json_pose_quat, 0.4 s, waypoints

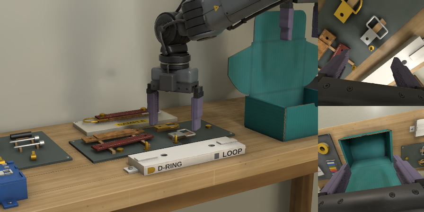R 253 20 237, 0 0 -100, 0 100 0, 94. L 314 339 54, -1 0 -100, -84 -55 1, 94. Base. Camera -568 900 358, 83 -49 -25, -51 -86 0
{"right": {"position": [0.253, 0.020, 0.237], "rotation": [0.000, 0.000, 1.000, 0.000], "gripper": 0.094}, "left": {"position": [0.314, 0.339, 0.054], "rotation": [0.001, 0.880, -0.475, -0.003], "gripper": 0.094}, "base": [0.000, 0.000, 0.000]}

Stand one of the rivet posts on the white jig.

{"left": {"position": [0.314, 0.339, 0.045], "rotation": [0.000, 0.881, -0.473, -0.004], "gripper": 0.031}}
